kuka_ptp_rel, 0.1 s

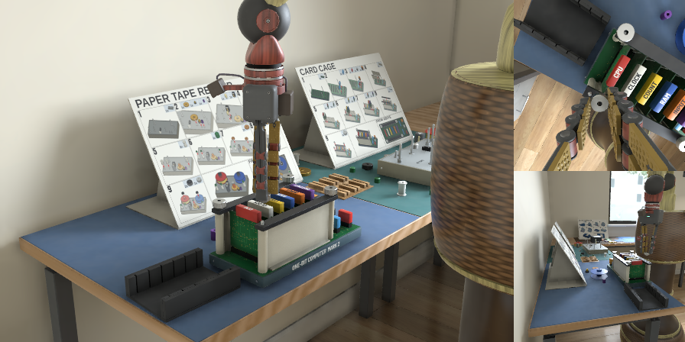R joints -45 19 43 97 -2 21 -160, 376 338 181, 1 -1 -100, 44 -90 1, 22. Torso joints 363. Base. Camera -224 1118 538, 59 -74 -32, -79 -62 -1

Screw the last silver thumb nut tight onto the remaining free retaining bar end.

PTP_REL {A1 -0.32, A2 0.82, A3 0.30, A4 -0.55, A5 0.02, A6 -0.57, A7 0.31}
GRIP(0.0)
